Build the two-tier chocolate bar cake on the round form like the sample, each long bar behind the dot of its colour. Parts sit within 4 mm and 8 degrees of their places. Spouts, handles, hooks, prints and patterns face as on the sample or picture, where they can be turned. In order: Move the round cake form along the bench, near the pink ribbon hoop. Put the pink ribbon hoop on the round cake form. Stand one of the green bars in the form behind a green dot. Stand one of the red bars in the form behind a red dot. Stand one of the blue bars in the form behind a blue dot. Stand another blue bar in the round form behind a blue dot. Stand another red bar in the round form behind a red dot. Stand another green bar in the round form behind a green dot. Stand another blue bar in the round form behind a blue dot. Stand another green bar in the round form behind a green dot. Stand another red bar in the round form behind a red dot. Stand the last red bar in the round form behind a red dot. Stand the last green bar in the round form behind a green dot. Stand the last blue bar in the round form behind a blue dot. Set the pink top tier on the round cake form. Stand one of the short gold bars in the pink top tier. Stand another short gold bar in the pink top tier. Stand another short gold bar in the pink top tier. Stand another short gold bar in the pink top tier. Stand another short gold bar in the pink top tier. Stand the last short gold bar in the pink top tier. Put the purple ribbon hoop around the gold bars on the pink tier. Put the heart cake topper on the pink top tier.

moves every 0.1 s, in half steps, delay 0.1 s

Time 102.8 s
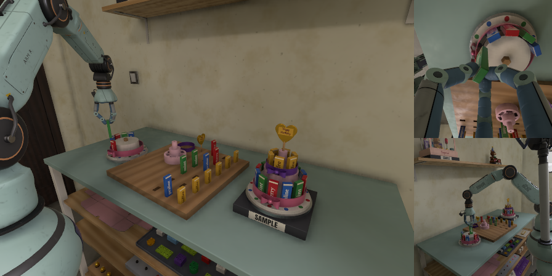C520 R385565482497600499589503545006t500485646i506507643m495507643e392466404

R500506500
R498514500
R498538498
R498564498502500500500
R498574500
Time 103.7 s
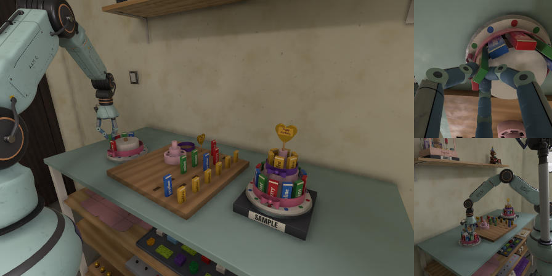C520 R384584482497600500589503545006t500485646i506507643m495507643e391473410

R500516500m518486485
R500508500
hold
hold
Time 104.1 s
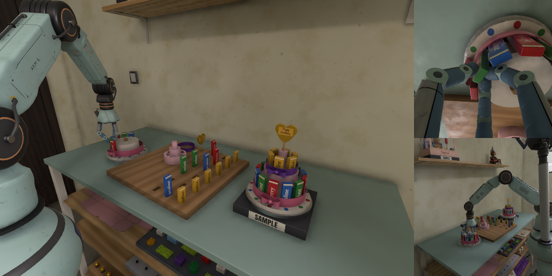C520 R384588482497600500589502545006t500485646i506507643m495507643e391475411

hold
Rt500519490i486488489m515488488
Rt500509495i496494496m504494495
Rt500497499i509502502m490502502
Rt500493500i514505503m486505503
Rt500493500i515505504m485505503
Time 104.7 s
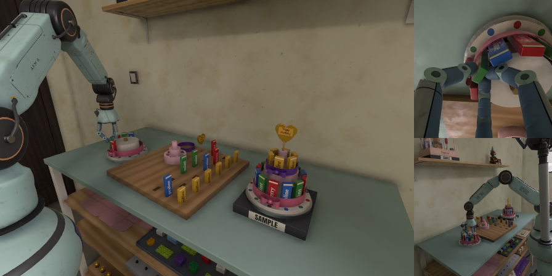C520 R384588482497600500589502545017t500481646i512509644m488509645e391474411

Rt500495501
Rt500498500i503501501m497501501
hold
R500494500t500501500
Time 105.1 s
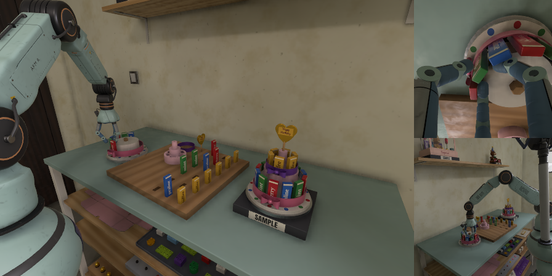C520 R384588482497600500589502545032t500476646i521512647m479512647e391474411

R500484500
R506468494500496500500t500499500i501501500m499501500
R514454484500490500500t500498500
R529458467500478500500
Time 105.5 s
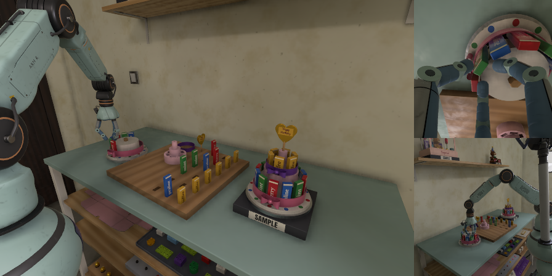C520 R386581481497600500587502549033t500476646i521512647m479512647e392470408

R549476447500464500500
R570492428500452500500
R584498412502440500500
R592498400502434500500
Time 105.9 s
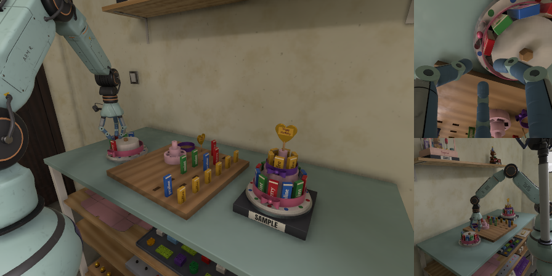C520 R397578469497600500570502571034t500475647i521512647m479512647e397464401

R596498396500430498500
R596500396500430498500
R598500396500430498500
R600500396500428498500
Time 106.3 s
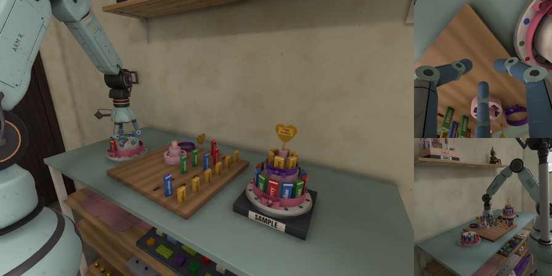C520 R418578446498600501525500597034t500475647i521513647m479513647e405455387

R600500396500428498500
R596500398500430498500
R598500396498430498500
R596500398498430498500
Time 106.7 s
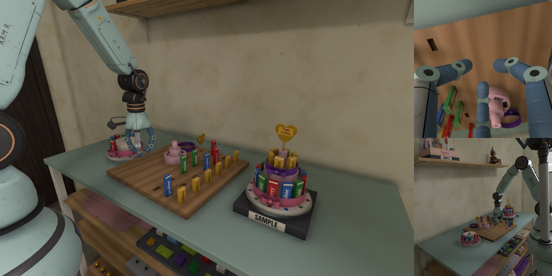C520 R440578423498600501472499596034t500475647i521513647m479513647e412450375

R596500400500432498500
R586500410500438496500
R574500422498446496500
R555500445498462498500
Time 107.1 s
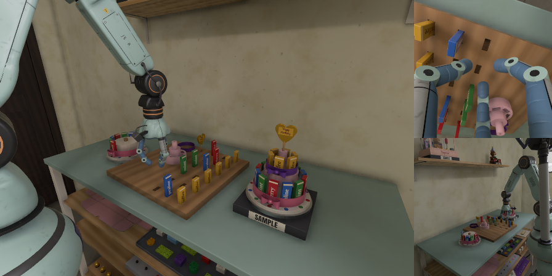C520 R461578401499600501427499568034t500475647i521513647m479513647e419448365

R533502467498476498500
R518502484498488498500
R508500494
R502500500500498500500
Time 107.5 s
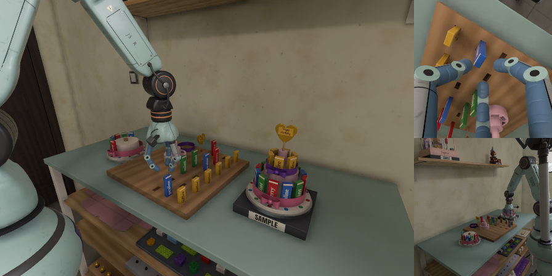C520 R466578396500600500420500560034t500475647i521513647m479513647e421448364

R500500500
hold
hold
hold
R500508500
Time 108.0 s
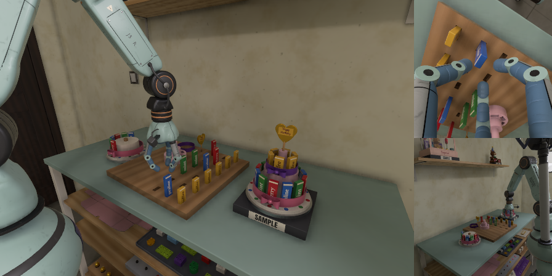C520 R466578396500600500419500559034t500475647i521513647m479513647e421448364

R500518500500498500500i499500500m501499500
R500532500500496500500t500504499i494497498m506496498
R500542500500496500500t500503500i498499500m502499500
R500536502t500505499i494496498m506496498
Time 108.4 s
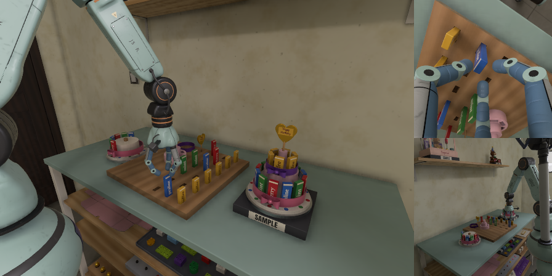C520 R466583396500600500418500557028t500477646i519511646m482511646e423450366

R500524500500498500500t500503501i498498501m503498501
R500510500t500504501i497498501m503498501
Rt500504501i498499501m503499501
R500500500t500505500i496498500m505498500
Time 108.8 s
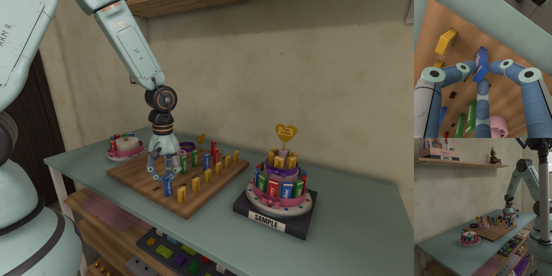C520 R466588396499600500417500556020t500482647i516509647m485508647e427452369

Ri495497500m505497500
Rt500505498i495497498m505497498
Rt500513493i487491491m513491491
Rt500520488i479486484m521486483
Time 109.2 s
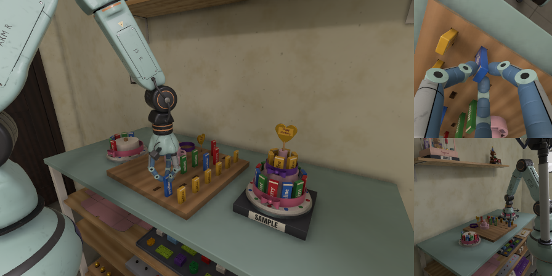C520 R466588396500600500417500556014t500484647i512508647m489508647e427452369

R500496500t500522487i480485484m521484483
R500476500i485486488m515485487
R498452504i486485489m514485488
R488416512500504500500i487485489m514484488
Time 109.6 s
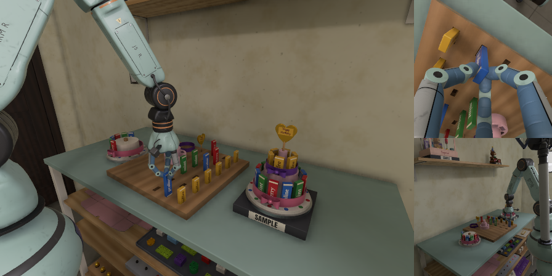C520 R466582396500600500417500556006t500485646i506507643m494507643e424450366

R479394524500510500500
R459418545500518500500
R442456569498526500500i488484489m513483488
R426484588498532502500
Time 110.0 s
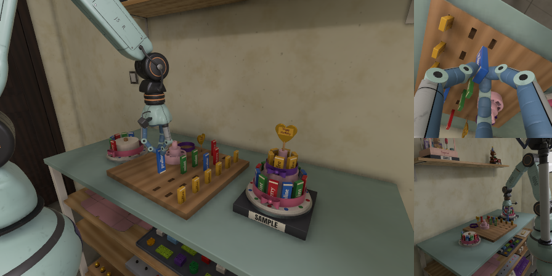C520 R459566403501600500424500565006t500485646i506507643m495507644e413445360

R416498600498536502500
R412502602500538500500i489484489m512483488
R410502604500540500500
R408502606500540502500t500522487m511482488
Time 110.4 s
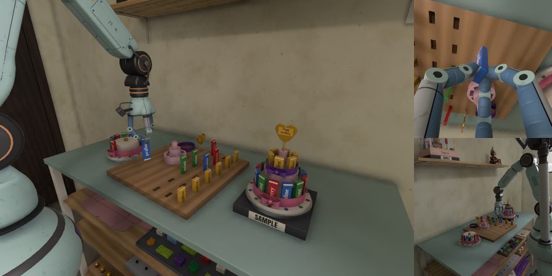C520 R439565427501600498447502585006t500485646i506507643m495506643e408446369

R408502606500540502500
R412502604500540500500i490484490m510482489
R410502604500540500500
R410502604502538500500
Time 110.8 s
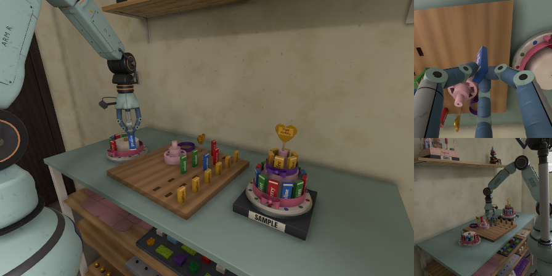C520 R419564450501600497475503597006t500484646i506506643m494506644e404452382

R414504602502536500500i491483491m509482490
R424504592500534502500
R436502575500528502500
R455502553502520500500t500524486i493483491m508482490
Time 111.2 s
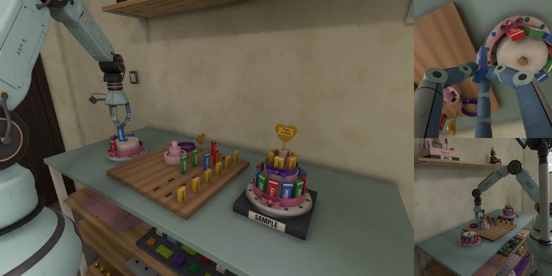C520 R402565469500600496500504600006t500484646i506506644m494506644e398459396

R473502531502512500500
R488500514
R498500504
Ri494483492m507482491
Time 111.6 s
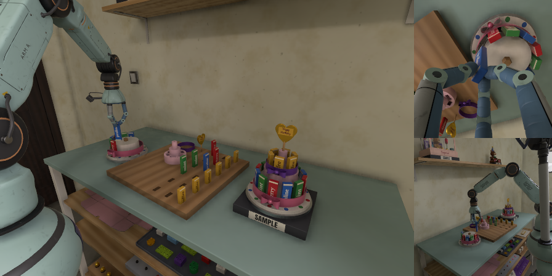C520 R398565474500600497505503600006t500484646i506506644m494506644e397462398

hold
hold
R500504500
R500514500
R498538502502498502500
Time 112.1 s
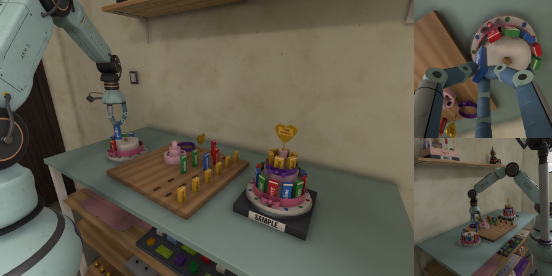C520 R398566474500600497505503600006t500484646i506506644m494505644e397462399

R498560502
R500570500
R500572500t500525485i495483492m506482491
R500556500
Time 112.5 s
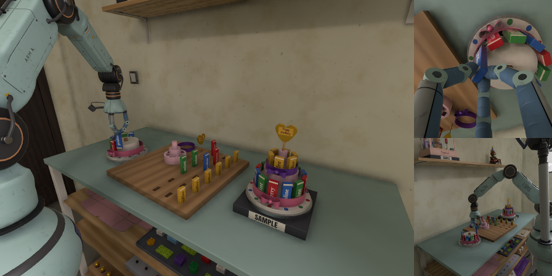C520 R398577474499600498504502600006t500484646i507506644m494505644e397466403

R500538500
R500524498
R500516500
hold
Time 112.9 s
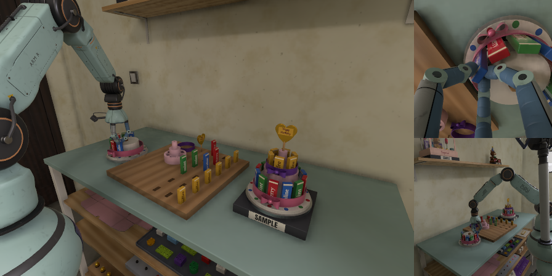C520 R398587474499600498504502600006t500484646i507506644m494506644e397470407

hold
hold
hold
Rt500520489i494490494m507489493
Rt500507497i499496498m502495498
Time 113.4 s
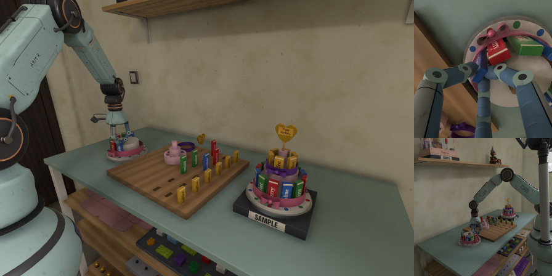C520 R398587474499600498504502600006t500484646i507506644m494506644e397470407

Rt500499500i501500500m499500500
Rt500497500i503501500m497501500
Rt500496499i504502500m495502500
Rt500494499i511505501m489505501
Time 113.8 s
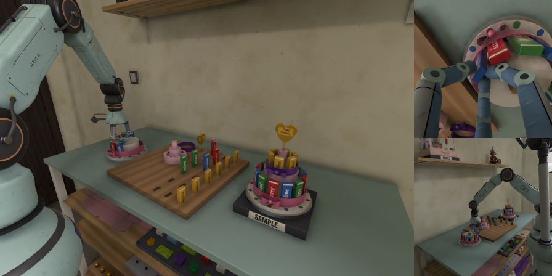C520 R398587474499600498504502600013t500480647i509507644m491507644e397470407

Ri510504502m489504502
Rt500499500
R500498500i504501502
R500488500m498501501
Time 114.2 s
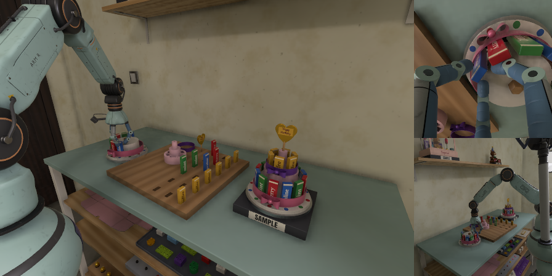C520 R398587474499600498504502600029t500477646i519511646m481511646e397470407

R504472498500498500500t500499501i503501501m497501501
R518452494500494500500
R538440487500488500500
R568456478500478500500t500499500m499501500
